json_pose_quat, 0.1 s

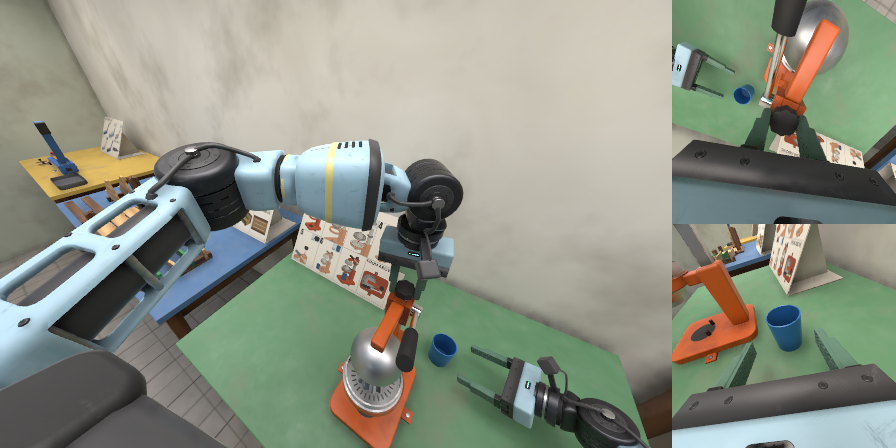R 537 -171 65, 36 87 -34, 92 -38 0, 82. L 494 17 304, -1 -1 -100, 1 100 -1, 35. Base. Camera 178 33 650, 77 31 -56, 38 -93 0
{"right": {"position": [0.537, -0.171, 0.065], "rotation": [0.317, -0.681, -0.456, -0.478], "gripper": 0.082}, "left": {"position": [0.494, 0.017, 0.304], "rotation": [0.004, -0.006, -1.000, 0.006], "gripper": 0.035}, "base": [0.000, 0.000, 0.000]}

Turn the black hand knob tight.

{"left": {"rotation": [0.000, -0.243, -0.970, 0.007], "gripper": 0.001}}
